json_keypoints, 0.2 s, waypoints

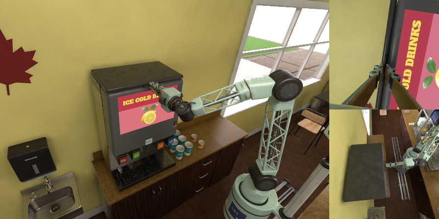R 485 -673 1816, 0 -100 0, 0 0 -100, 9. Base. Camera 1047 259 2335, -49 -68 -54, -84 54 7
{"arm": {"points": [484.8, -552.6, 1815.4, 484.8, -672.5, 1830.3, 484.7, -672.6, 1801.6]}, "base": [0.0, 0.0, 0.000]}

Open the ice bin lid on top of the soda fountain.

{"arm": {"points": [484.8, -552.6, 1821.5, 484.8, -672.5, 1832.0, 484.7, -672.6, 1811.9]}}
